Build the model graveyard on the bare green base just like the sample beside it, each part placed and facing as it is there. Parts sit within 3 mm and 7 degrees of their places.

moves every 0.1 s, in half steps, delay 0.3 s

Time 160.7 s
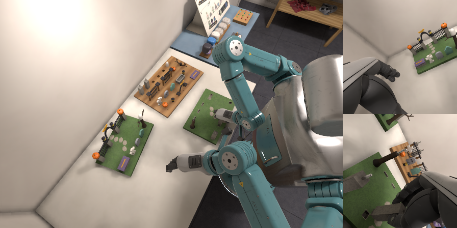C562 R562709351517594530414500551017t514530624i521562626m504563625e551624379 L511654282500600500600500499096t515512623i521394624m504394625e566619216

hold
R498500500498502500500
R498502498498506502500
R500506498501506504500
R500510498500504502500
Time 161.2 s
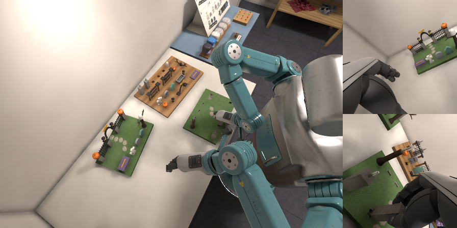C562 R562710351517594529414500552017t514530624i521562626m504563625e551624378 L511654282500600500600500499096t515512623i521394624m504394625e566619216

R500510500
R500510500
R500510500
R500512500
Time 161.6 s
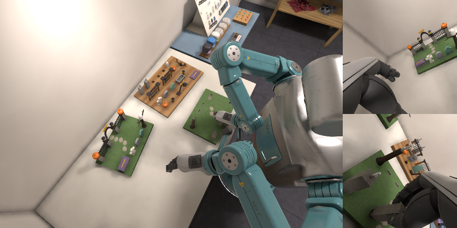C562 R562712350517594528416499554017t514530624i521562626m504563625e551626377 L511654282500600500600500499096t515512623i521394624m504394625e566619216

R500512500
R500512500
R500508500
hold
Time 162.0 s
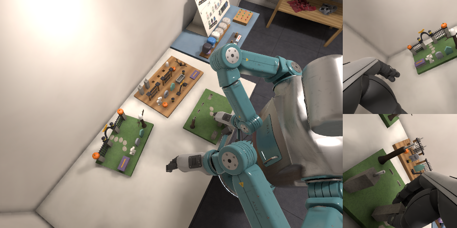C562 R562714351517594528416499554017t514530624i521562626m504563625e550628376 L511654282500600500600500499096t515512623i521394624m504394625e566619216

R500500500
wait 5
Rt501508498i500493498m500498499
R500498500t500502500i500498500m500499500
Rt500499500i500501500m500501500
R500496500t500499500i500502500m500502500
R500496500t500499500i500502500m500502500
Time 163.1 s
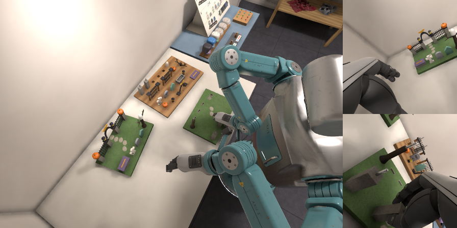C562 R562715351517594528416499554019t514529625i521562626m504563625e550628376 L511654282500600500600500499096t515512623i521394624m504394625e566619216

R500492500t500498500i500502500m500503500
R500478500t501494500i500507500m500506500
R498460500
R493444504
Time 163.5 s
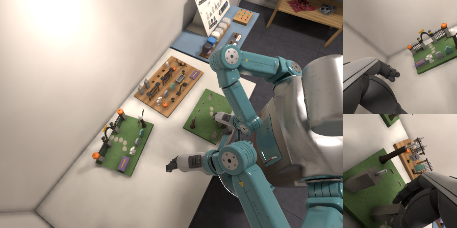C562 R562714351517594528416499554023t514527625i521564626m504566625e550627376 L511654282500600500600500499096t515512623i521394624m504394625e566619216

R482436510
R456444526498500500500
R431460541496502501500e536456572
R415474551496502503500e534468575
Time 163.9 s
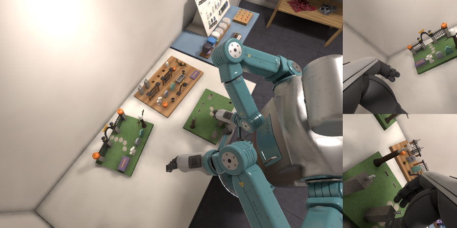C562 R560703351517594528416499554034t515522625i521571626m504571625e553620382 L511654282500600500600500499096t515512623i521394624m504394625e566619216

R407484554e525490572
R403492555496502503500e517512572
R404496557496502503500e512526567
R404500557497502505500e508532558
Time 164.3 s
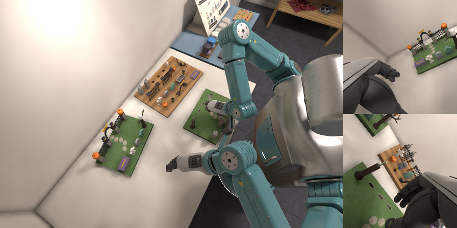C562 R546697359516595526417499555034t515522625i521571626m504571625e559615398 L511653282500600500600500499096t515512623i521394624m504394625e567619216

R404502557497502505500e510522547
R403500555495502505500
R403500555
R403502555496500503500
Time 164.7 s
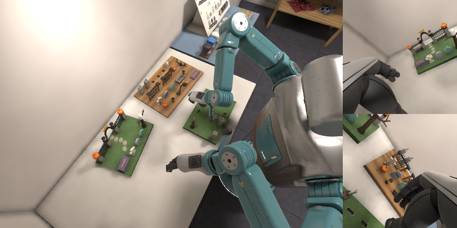C562 R523696373515596522418500557034t515522625i521571626m504571625e562620410 L511654282500600500600500499096t515512623i521394624m504394625e566619216

R403502555495500503500
R403502555495502505500
R403502555497502505500
R403508553497500505500
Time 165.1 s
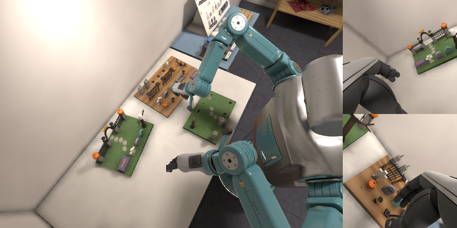C562 R503696385514597519418501557034t515522625i521571626m504571625e562625415 L511654282500600500600500499096t515512623i521394624m504394625e566619216

R404514551497500505500
R410524550497502505500
R419532542496502503500
R443536528496500503500e475538470
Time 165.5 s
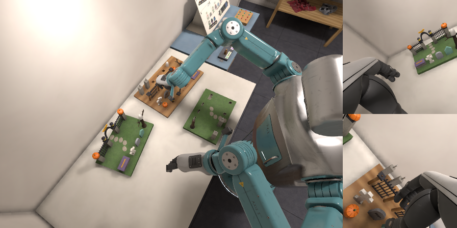C562 R483697397512598517419500558034t515522625i521571626m504571625e558632413 L511654282500600500600500499096t515512623i521394624m504394625e566619216

R470536512e486526482
R488522501e494512491
R496510499
hold
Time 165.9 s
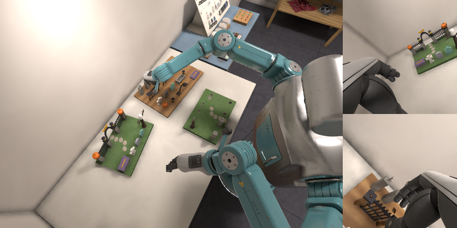C562 R471704404511598514419501559034t515522625i521571626m504571625e553640407 L511654282500600500600500499096t515512623i521394624m504394625e566619216

hold
hold
hold
R502518498t500507500i500492500m500495500
R502534498498502502500
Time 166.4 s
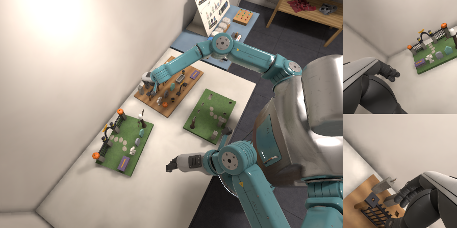C562 R470705403511598515419500559034t515522625i521571626m504571625e552641407 L511654282500600500600500499096t515512623i521394624m504394625e566619216

R500536500t500507500i500492499m500495500
R500524500t500506500i500492499m500495500
R500512500t500505500i500493500m500495500
R500504500t500506500i500495500m500495500
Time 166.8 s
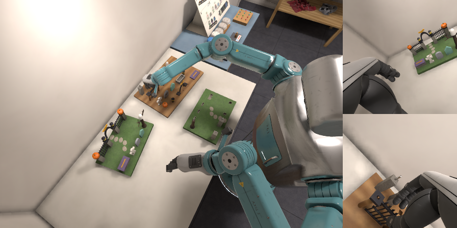C562 R470710403510599514420500560021t515529625i521563626m504566625e552643407 L511654282500600500600500499096t515512623i521394624m504394625e566619216

Rt500506500i500494500m500495500
Rt500506500i500494500m500495500
Rt500506500m500495500
Rt500501499m500495500
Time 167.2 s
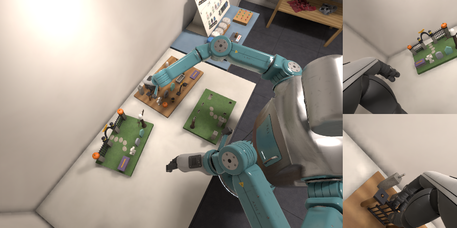C562 R470712403510599514420500560006t515536625i522555626m504559626e552644407 L511654282500600500600500499096t515512623i521394624m504394625e566619216

Ri499498499m500494500
Rt500505498i499495498m500499499
Rt501511498i499493498
Rt501515496i499492497m500500498
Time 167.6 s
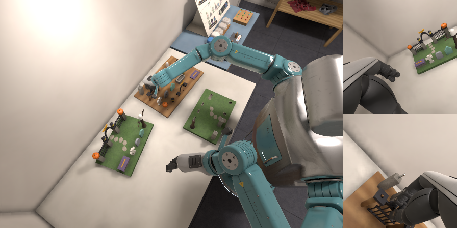C562 R470712403510599514420500560002t515537625i522553626m504554626e552644407 L511654282500600500600500499096t515512623i521394624m504394625e566619216

Ri499491497m500498499
Rt501512496m500497499
Ri499490496
hold
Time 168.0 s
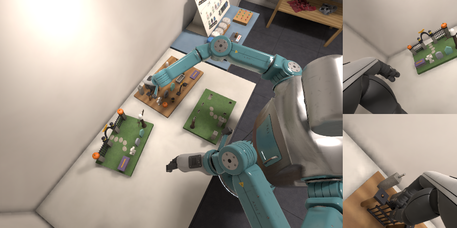C562 R470712403510599514420500560000t515539625i521553626m504555625e552644407 L511654282500600500600500499096t515512623i521394624m504394625e566619216

hold
R500484500
R500466500
R504444497
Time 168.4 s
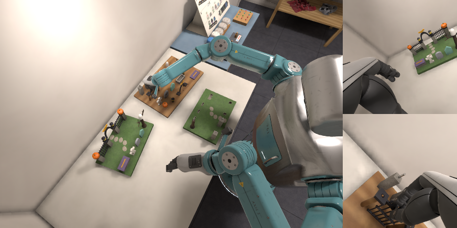C562 R470712403510599514420500560000t515539625i521553626m504554625e552644407 L511654282500600500600500499096t515512623i521394624m504394625e566619216

R511432492
R528430480500498500500e517450515
R548436465e527446523
R570448453500498498500e530448526 Le500500500
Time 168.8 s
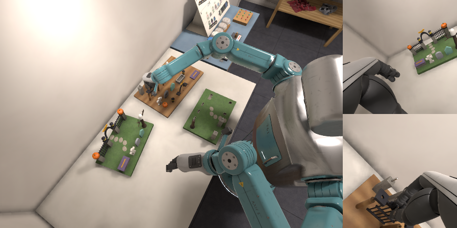C562 R472700402509599514420499560000t514539625i521552626m504555625e554639408 L511654282500600500600500499096t515512623i521394624m504394625e566619216

R582458444500498498500e530456524
R589472438500496498500e529460520
R592478434e525464513
R594484433500498498500e517470503
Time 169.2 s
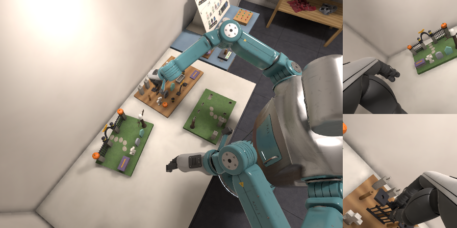C562 R484690393509599514419499558000t514539625i521552626m504555625e560628414 L511654282500600500600500499096t515512623i521394624m504394625e566619216

R594488431500498498500e514472497
R594492431500498498500e508474490
R596496431500498498500e503478485
R596498431500496498500e499478478
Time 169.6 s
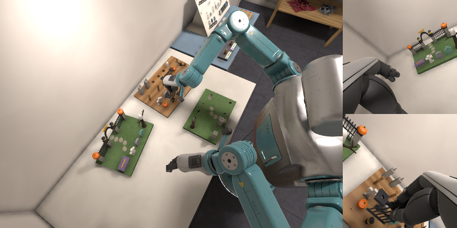C562 R506686378509599514417499556000t514539625i521552626m504555625e564621415 L511654282500600500600500499096t515512623i521394624m504394625e566619216

R596500431e495476466
R596500431500498498500e493472458
R596502431500498498500
R596504431500498498500
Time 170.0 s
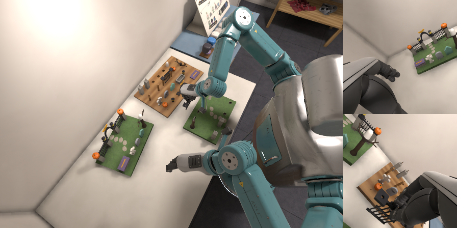C562 R524685365508599514416499554000t514539625i521552626m504555625e564616411 L511654282500600500600500499096t515512623i521394624m504394625e566619216

R594508431500498498500
R590516434500498498500
R583526440500498498500
R560532457e487500427
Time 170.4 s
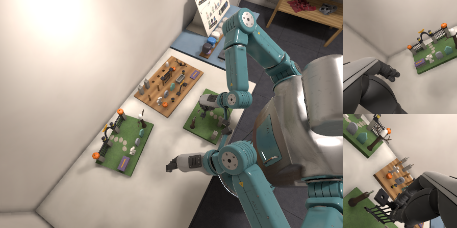C562 R544686351508599515415499552000t514539625i521552626m504555625e562611398 L511654282500600500600500499096t515512623i521394624m504394625e566619216

R533534475e490506451
R514522489500500498500
hold
hold
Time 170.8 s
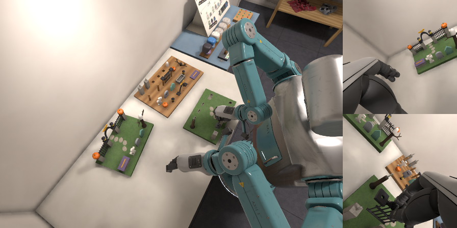C562 R556692342508599515414499552000t514539625i521552626m504555625e559611384 L511654282500600500600500499096t515512623i521394624m504394625e566619216

hold
R500504498506508499500
R500508498510516498500
R500516498508514500500
R500524500
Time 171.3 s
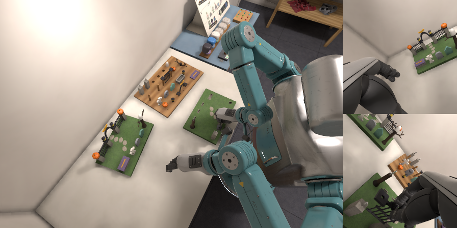C562 R557693342509598515415499552000t514539625i521552626m504555625e558611382 L511653282500600500600500499096t515512623i521394624m504394625e566619216

R500530500
R500532500
R500532500
R500528500
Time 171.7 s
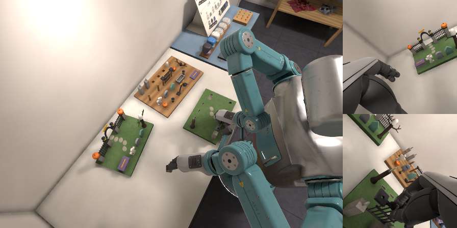C562 R557697342510598519419497558000t514539625i521552626m504555625e557614377 L511654282500600500600500499096t515512623i521394624m504394625e566619216

R500518500
hold
hold
hold
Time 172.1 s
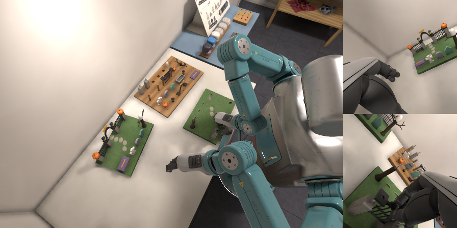C562 R557703342510598519419497558000t514539625i521552626m504555625e555617374 L511654282500600500600500499096t515512623i521394624m504394625e566619216

R500500500
R500502500502500500500
R500506500
R502510500
R500510500
R500510500
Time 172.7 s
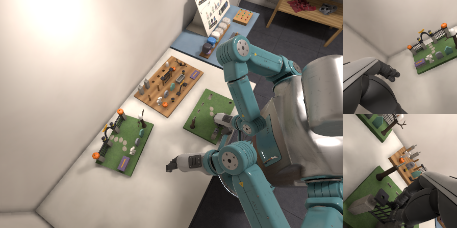C562 R557704342510597520419496558000t514539625i521552626m504555625e554618374 L511654282500600500600500499096t515512623i521394624m504394625e566619216

R500510500
R500510500
R500510500
R500510500
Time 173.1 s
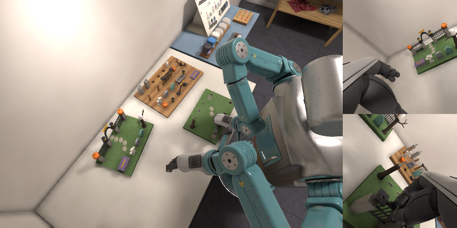C562 R557706342510597520419497558000t514539625i521552626m504555625e554619373 L511654282500600500600500499096t515512623i521394624m504394625e566619216

R500510500
R500510500
R500510500
R500510500
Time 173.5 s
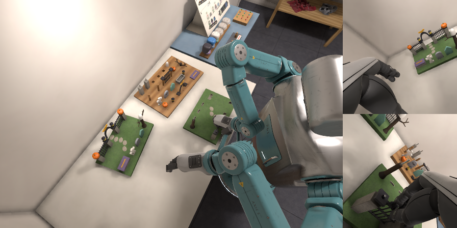C562 R557708342510597520419496558000t514539625i521552626m504555625e553621372 L511654282500600500600500499096t515512623i521394624m504394625e566619216

R500508500
hold
hold
Rt502509498i500493498m500498499
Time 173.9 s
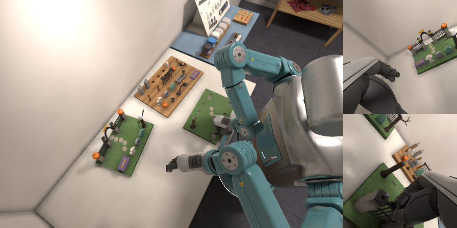C562 R557710342510597520419496558000t514539625i521552626m504555625e552622371 L511654282500600500600500499096t515512623i521394624m504394625e566619216

R500498500t501503499i500498499m500499499
Rt500499500i500501500m500501500
R500498500t500499500i499502500m500501500
R500496500t500499499i500507501m500502500
R500492500t500499499i500506500m500503500
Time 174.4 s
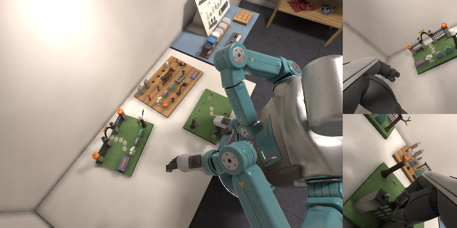C562 R557710342510597520419497558001t514537625i521552626m504555625e553622372 L511654282500600500600500499096t515512623i521394624m504394625e566619216

R500480500t500496499i500511500m500506500
R496466503t501491500i500515500m500511501
R485456515t501487500i500514499m500514500
R469452529502502498500t501491500m500509500
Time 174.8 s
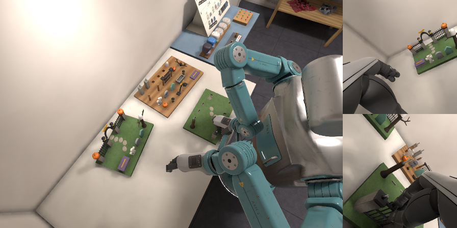C562 R557708342510597520419496558008t514535624i521557626m504559625e553620372 L511654282500600500600500499096t515512623i521394624m504394625e566619216

R446460546m500503500
R431472560502500498500
R422484567504500497500e517494580
R420492568504500497500
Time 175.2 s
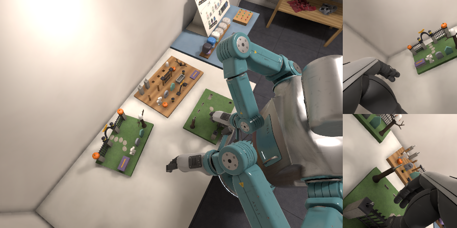C562 R551699347511597520419497559032t515524624i521570625m504571625e556615384 L511653282500600500600500499096t515512623i521394624m504394625e566619216

R418496568504500497500
R419500570504500497500
R419502570504500497500
R421504570504500497500e510512539
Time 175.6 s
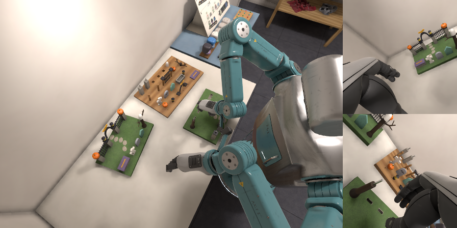C562 R534696361514596522419498559032t515523624i521571625m504571626e559616399 L511654282500600500600500499096t515512623i521394624m504394625e566619216

R420506568e505520532
R420508568502500500500e499536535
R420512568504500497500e495546534
R420516568504500497500e489556527
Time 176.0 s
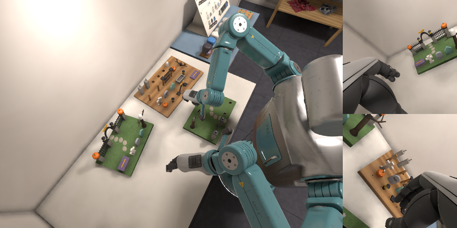C562 R519697375517596524419499559032t515523624i521571625m504571626e561620409 L511653282500600500600500499096t515512623i521394624m504394625e567619216

R422524566
R425532563502500500500
R434540555502500500500
R447550542504500499500
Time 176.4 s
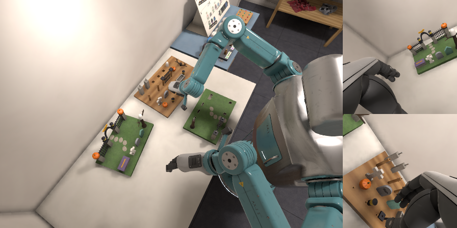C562 R501700391519595526420500560032t515523624i521571625m504571626e559630414 L511654282500600500600500499096t515512623i521394624m504394625e566619216

R467548525502500500500e485546495
R484540510
R496522503
R500508498
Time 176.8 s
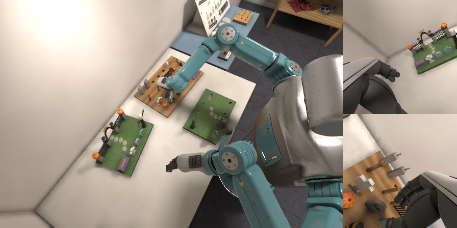C562 R490708400521594527420500560032t515523624i521571625m504571626e556639413 L511654282500600500600500499096t515512623i521394624m504394625e566619216

hold
hold
R498516498500498500500t500504500i500498500m500497500
R497528496t500506500i500496500m500494500
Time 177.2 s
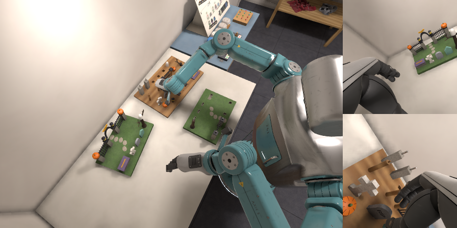C562 R489713401520594527420500560032t515523624i521571625m504571626e555641413 L511653282500600500600500499096t515512623i521394624m504394625e566619216

R497530496t500506500i500496500
R500522498t500505500i500496500m500494500
R500512500t500504500i500496500m500494500
R500504500t500504500i500496500m500494500
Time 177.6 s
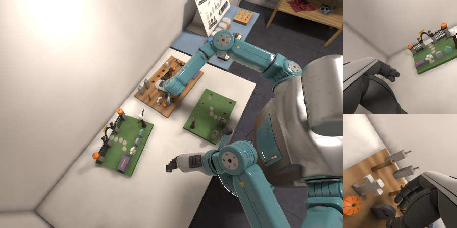C562 R489716400520594527419500559025t515527624i521568625m504566626e555644412 L511654282500600500600500499096t515512623i521394624m504394625e566619216

Rt500504500i500495500m500494500
Rt500504500i500495500m500494500
Rt500504500i500495500m500494500
Rt500505500i500495500m500494499
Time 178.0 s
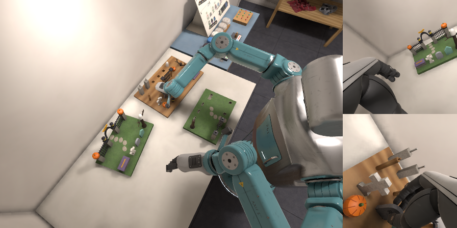C562 R489719400520594527419500559014t515533624i521563625m504559626e554645412 L511654282500600500600500499096t515512623i521394624m504394625e566619216

Rt500500499i500495500m500499499
Rt500500499i500495500
Rt500505499i500499500m500497499
Rt501511498i500498499m500495499
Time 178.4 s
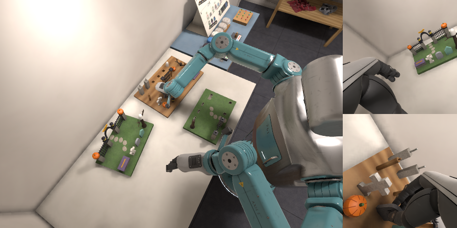C562 R489718400520594527419500559006t515535625i521557626m504555626e554645412 L511654282500600500600500499096t515512623i521394624m504394625e566619216

Rt501515496i500495497m500494498
Rt501515495i500493497
Rm501493497
Rt501513496
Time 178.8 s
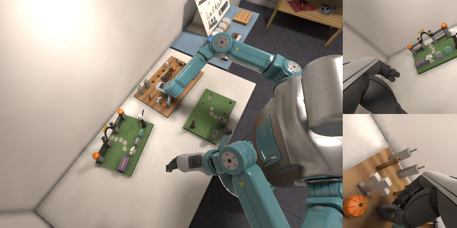C562 R489719400520594527419500559005t515536625i521556626m504555626e554645412 L511654282500600500600500499096t515512623i521394624m504394625e566619216

R500498500i499492497
R500484500
R500468500
R500446500
